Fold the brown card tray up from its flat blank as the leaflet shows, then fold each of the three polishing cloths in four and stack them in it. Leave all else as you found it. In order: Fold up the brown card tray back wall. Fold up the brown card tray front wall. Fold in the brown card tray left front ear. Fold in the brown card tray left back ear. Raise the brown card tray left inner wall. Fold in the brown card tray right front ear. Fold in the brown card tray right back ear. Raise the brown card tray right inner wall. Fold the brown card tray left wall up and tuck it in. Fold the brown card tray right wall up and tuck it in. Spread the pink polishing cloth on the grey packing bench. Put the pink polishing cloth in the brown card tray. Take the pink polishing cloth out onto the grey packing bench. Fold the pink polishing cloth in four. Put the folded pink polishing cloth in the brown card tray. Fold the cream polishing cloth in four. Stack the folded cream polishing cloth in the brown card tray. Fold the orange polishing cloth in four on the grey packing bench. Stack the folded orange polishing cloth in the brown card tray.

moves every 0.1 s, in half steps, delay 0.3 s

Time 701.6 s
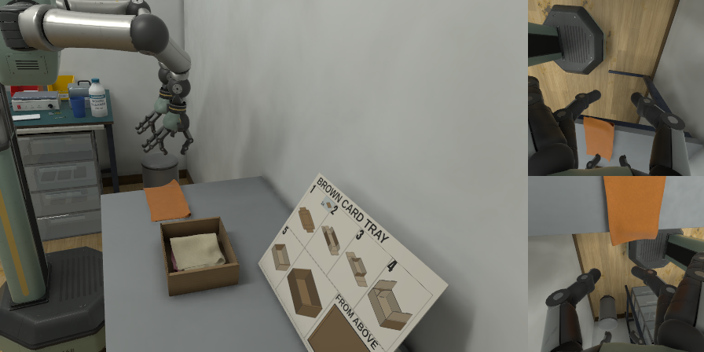C527 R429638557490599495410489459045t500468645i523603629m500530647r477602630e429532494 L410638600490599495590511541044t500532645i523398629m500470647r477399631e375529651

hold
hold
hold
R499498498
hold
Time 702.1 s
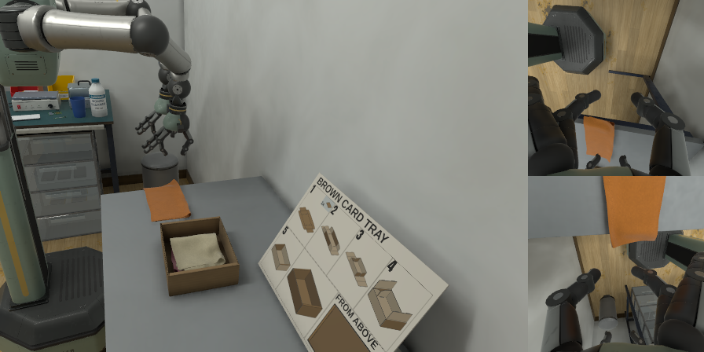C527 R430638556490599495410489458045t500468645i523603629m500530647r477602630e429532495 L410638599490599495590511541044t500532645i523398629m500470647r477399631e375529651

R496498501501502498500t500498500m500502500 L498498499501502498500t500501500m500499500
R485500502502512494500t500495500m500505500 L502500501500512494500t500505500m500496500
R473500501505522489500t500491500m500508500 L507502498499522487500t500508500m500492500
R468502497506528485500m500508500 L509502496498526485500t500509500m500491500
R468502497506528485500t500494500 L512500495498528483500
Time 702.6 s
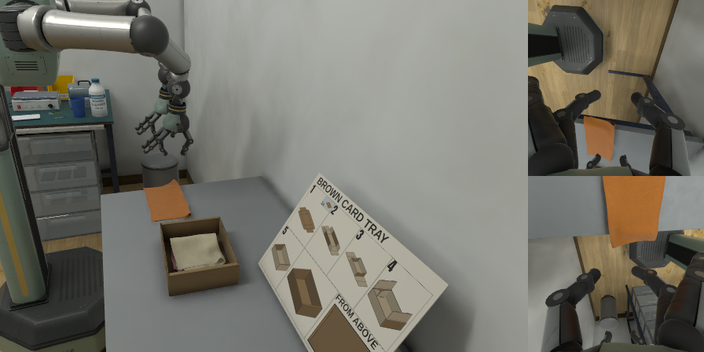C527 R429638556492600496408491462047t500467645i523603629m500532647r477602630e429532494 L411638599492600496592509538046t500533645i523398629m500469647r477399631e375529650

R469502500508528486500 L512500495498528483500
R469502500508528486500 L511502497498528485500
R467502499506528487500 L511502499498528485500
R467502499506528487500 L511502497498528483500
R466502501506528485500 L511502497498528483500
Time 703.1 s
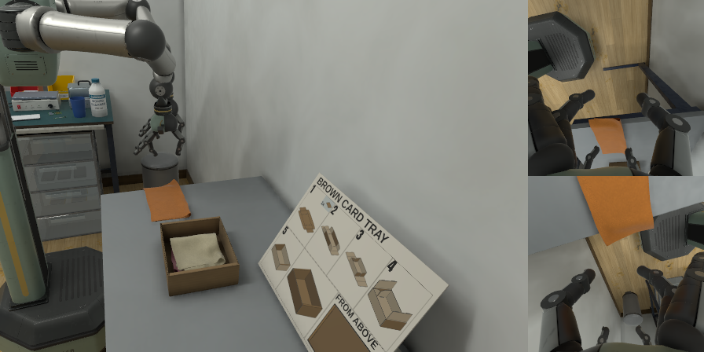C527 R421639556505600503401506487063t500459645i523603629m500539647r477602629e428535488 L415639597505600495599496513063t500541645i523398629m500460647r477399631e374527652

R469504500504528485500 L509502496498528483500
R470510504502528486500e509508557 L505508491494530484500
R468514512498528485500e511500588 L501514488492530485500e491508518
R469516516497530482500e508496614 L497516487491532487500e494510515
R469516516497530482500e499490624 L500514485489532487500e491512518
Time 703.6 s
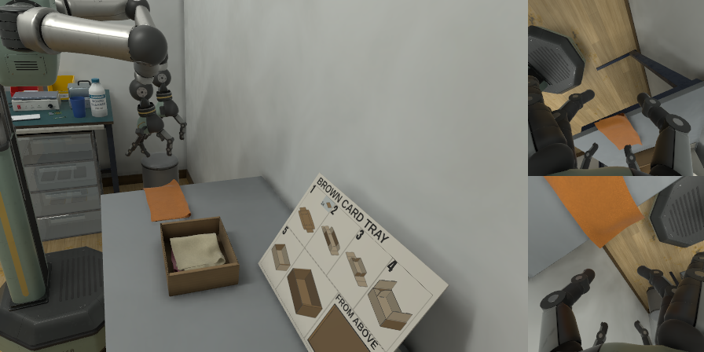C527 R413641556520598504403519514063t500459645i523603629m500540647r477602629e429538495 L419641596518598490597481486063t500541645i523398629m500460647r477399631e373528655

R468522512496530484500e489496630 L496522484489532487500e490520522
R472516513496530484500e479494627 L498516485490530485500e491522518
R471516515497530482500e469500628 L498516483490530485500e487534525
R471516515497530482500e456504623 L500518484489532487500e485544531
R471518515498528485500e453506609 L500518485491532487500e484538519
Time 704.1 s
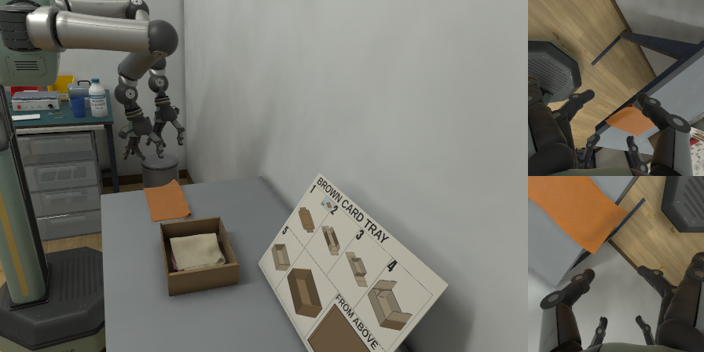C527 R406646560534594494414534538063t500459645i523603629m500540647r477602629e428536528 L419646591524594475586467461063t500541645i523398629m500460647r477399631e371531660

R472520511496528484500e450510598 L500518484489532487500
R481520503494528484500e448508583 L501518473487530488500e490538514
R487526494491526487500e452512568 L499526466488528490500e493556504
R494528492491524489500e458514553 L498528462488526492500
R496528493491522487500e464526542 L500528463486526492500
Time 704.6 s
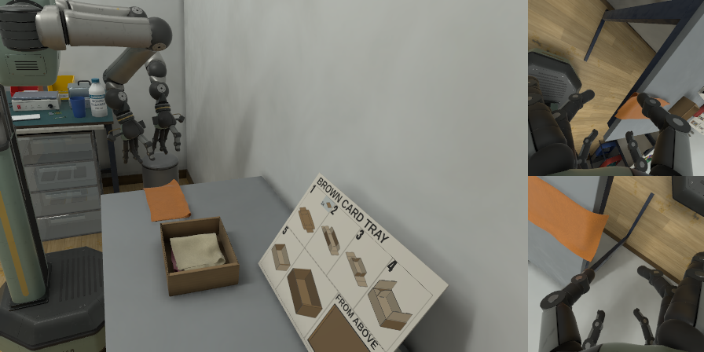C527 R400651563545587480433547557063t500459645i523603629m500540647r477602629e415539558 L419651586525587458567453442063t500541645i523398629m500460647r477399631e367541665

R496528493491524487500 L500528463486528492500
R494528490491524489500 L500526463486526492500
R494530490491524489500 L498528462486526492500
R497528489491522489500 L500528463488526492500
R504524478492516492500e486528506 L507522458491520495500
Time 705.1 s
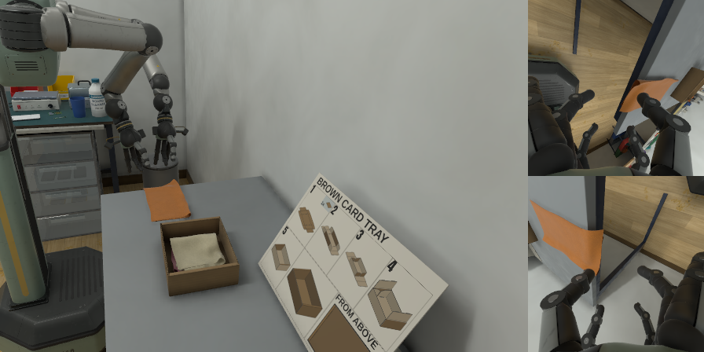C527 R398659561547580462453559565063t500459645i523603629m500540647r477602629e406547568 L419659576519579442547441434063t500541645i523398629m500460647r477399631e368552662

R513520466495510495500 L515516454495512496500
R519518462497508497500 L518514451497508497500
R520518458496508499500 L518514451497506497500
R519520460496506499500 L517512453497506497500
R518518464497506497500 L516512457496506499500
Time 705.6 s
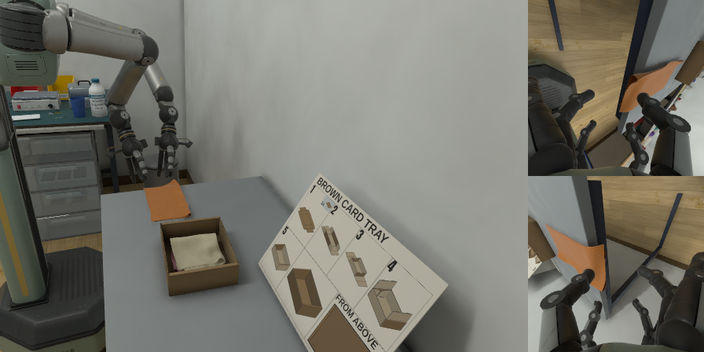C527 R401666554546573450467566567063t500459645i523603629m500540647r477602629e403555569 L422665565512574433533434433063t500541645i523398629m500460647r477399631e371560652

R510510478 L510508472496504499500
R503502490500502500500
hold
hold
hold
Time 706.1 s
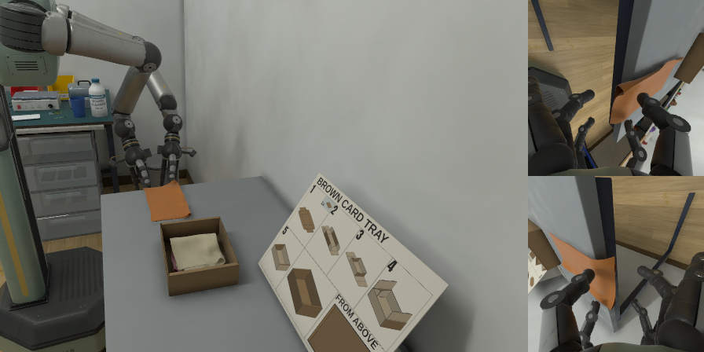C527 R405669546545572447470568567063t500459645i523603629m500540647r477602629e406558565 L425668556509571431530432433063t500541645i523398629m500460647r477399631e373565643

hold
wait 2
L500498500
L501498498
hold
hold
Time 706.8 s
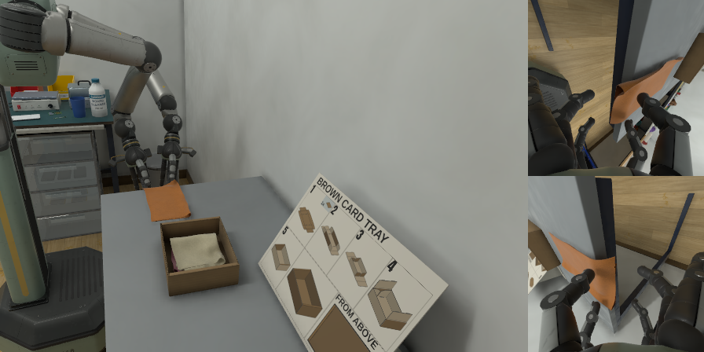C527 R405669547545572447470568567063t500459645i523603629m500540647r477602629e406558565 L425668556510572431530432433063t500541645i523398629m500460647r477399631e373565643

L498500499
hold
R502498494t500501500m500499500 L502498494t500499500m500501500
R511500482 L509498484
R518500474e522504473 L511500474502500499500
R520500472e526504468 L514500471
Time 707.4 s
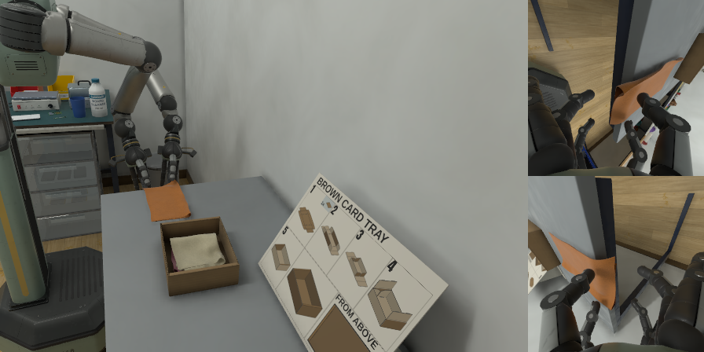C527 R405669546545572447470568567063t500459645i523603629m500540647r477602629e406558564 L426668556510571431530432433063t500541645i523398629m500460647r477399631e373565643

R518500472e523502471 L512498470
R514500473e517502476 L512498472
R509498475e517502476 L509500475
R508498477e515504477 L507498475
R507496483t500503500m500497500 L507496483t500497500m500503500r500498498
